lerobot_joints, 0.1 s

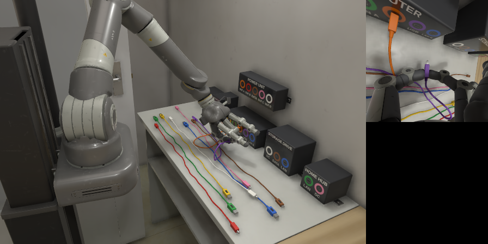R joints -78 46 -47 119 -16 24 114, 549 187 45, 45 -37 -81, 25 -82 51, 4, tips 0 -16 157, 30 126 155, 0 11 159, -30 119 162. Torso joints 702. Camera 123 -699 648, 22 85 -47, 97 -25 0
{"j1.pos": -77.6, "j2.pos": 46.0, "j3.pos": -46.7, "j4.pos": 118.7, "j5.pos": -16.2, "j6.pos": 23.7, "j7.pos": 113.9, "grip.pos": 3, "thumb_x.pos": 0.0, "thumb_y.pos": -15.8, "thumb_z.pos": 156.8, "index_x.pos": 30.3, "index_y.pos": 125.9, "index_z.pos": 154.9, "middle_x.pos": 0.0, "middle_y.pos": 11.4, "middle_z.pos": 158.9, "ring_x.pos": -30.3, "ring_y.pos": 119.3, "ring_z.pos": 161.7, "t1.pos": 702.4}

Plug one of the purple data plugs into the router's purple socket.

{"j1.pos": -72.5, "j2.pos": 43.0, "j3.pos": -43.1, "j4.pos": 122.2, "j5.pos": -14.8, "j6.pos": 14.7, "j7.pos": 112.2, "grip.pos": 0, "thumb_x.pos": 0.0, "thumb_y.pos": -4.8, "thumb_z.pos": 150.2, "index_x.pos": 30.3, "index_y.pos": 126.0, "index_z.pos": 154.9, "middle_x.pos": 0.0, "middle_y.pos": -6.4, "middle_z.pos": 147.8, "ring_x.pos": -30.3, "ring_y.pos": 123.5, "ring_z.pos": 157.8, "t1.pos": 702.4}
